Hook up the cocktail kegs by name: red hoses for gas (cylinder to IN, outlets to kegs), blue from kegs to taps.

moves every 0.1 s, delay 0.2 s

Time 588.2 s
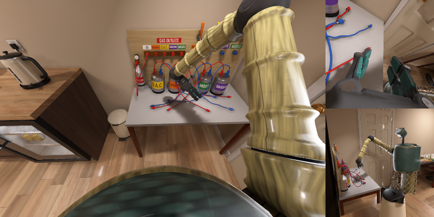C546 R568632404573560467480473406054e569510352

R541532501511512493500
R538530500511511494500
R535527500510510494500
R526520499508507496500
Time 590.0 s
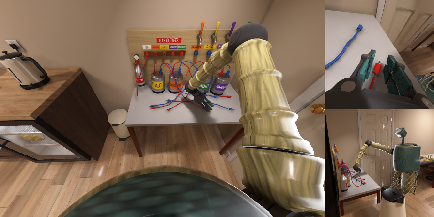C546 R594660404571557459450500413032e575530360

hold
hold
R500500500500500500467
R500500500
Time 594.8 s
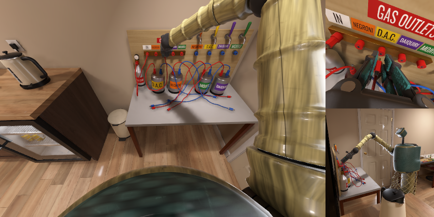C546 R503582479494558582600499508019e567496342

hold
hold
hold
hold
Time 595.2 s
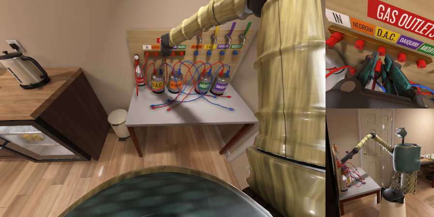C546 R503582479494558582600500507019e567496342

hold
hold
hold
hold
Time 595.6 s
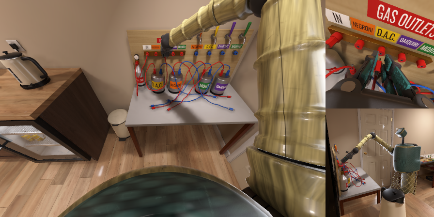C546 R503582479494558581600500507019e567496342

hold
R498501505
R498502510500501500500
R498502510
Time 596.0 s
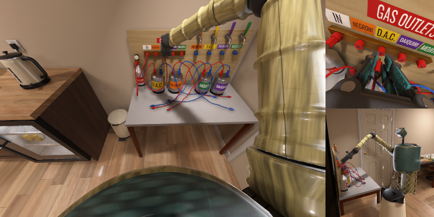C546 R503582479494558581600500507019e567496342

R499500507
R499498505501500500500
R499499505
R499501508
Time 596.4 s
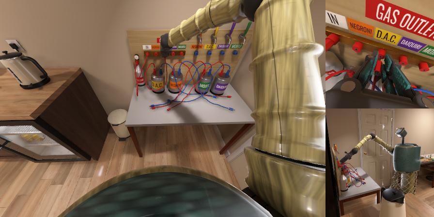C546 R503582483495558582600500506019e565499345

R500501509
hold
hold
hold
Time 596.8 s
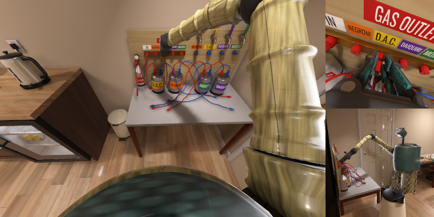C546 R503583486495558582600500506019e565500346

R501501507
R501501511
R501501513
R501502514
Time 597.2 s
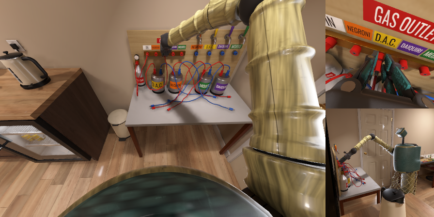C546 R503583487495558581600500507019e565501348

R501502511502501500500
hold
R501501506
R500500501
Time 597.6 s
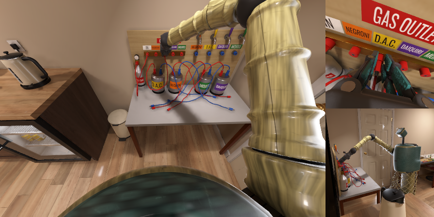C546 R503583488495559581600500506019e564502348

R500500500
hold
R499499500
hold
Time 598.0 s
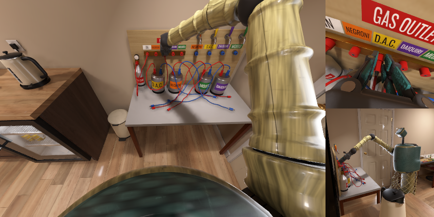C546 R503583487496558582600500506019e564501347

R499499500500499500515
hold
hold
R500500500
R500499498
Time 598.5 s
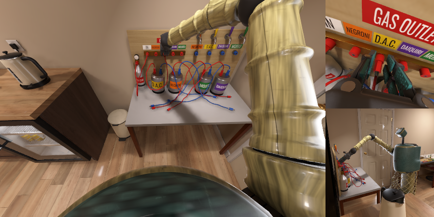C546 R502582487495558582600500507035e565501347

R500493491
R501485482500499500500
R501482469501495500500
R502486460500489500500
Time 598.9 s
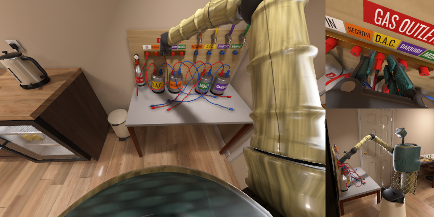C546 R503581485495558582600500507034e565500346

R503492457500484500500e538479475
R503497457500482500500
R502500457499481500500
R502500456499480500500
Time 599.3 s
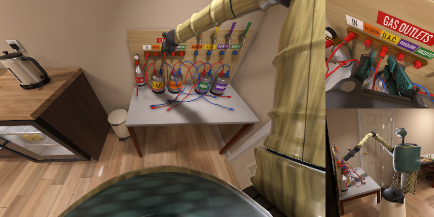C546 R504576468480557580597499524034e577490336

R502500456500480501500
R502500456500480501500
R502501457499480500500
R500502458500480500500
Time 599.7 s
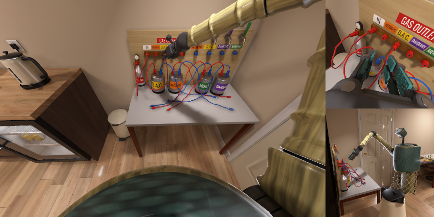C546 R505575449458557571586500551034e595487327

R500504460500480500500
R503510464499480499500
R503514468499481499500
R501517471500481500504
